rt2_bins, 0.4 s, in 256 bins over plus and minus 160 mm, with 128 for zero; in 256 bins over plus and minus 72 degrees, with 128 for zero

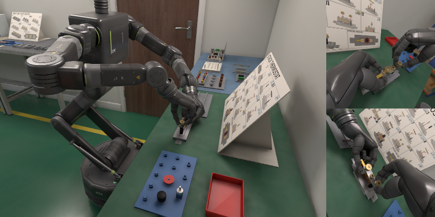R 509 -327 70, 2 -3 -100, 86 51 0, 12, tips 16 32 125, 24 60 125, 6 59 126, -10 41 60, -22 41 54. L 513 -266 34, -32 -82 -47, -93 36 0, 5, tips 16 -32 124, 16 -61 125, 7 -44 65, -10 -42 57, -21 -41 52. Base. Camera 628 -962 491, -25 83 -50, 95 30 1

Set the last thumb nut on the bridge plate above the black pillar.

0 128 128 127 130 130 99 255 128 128 128 128 128 128 128 128 128 128 128 128 128 128 128 127 129 128 128 128 128 255 128 128 128 128 128 128 128 128 128 128 128 128 128 128 128 128 128 128
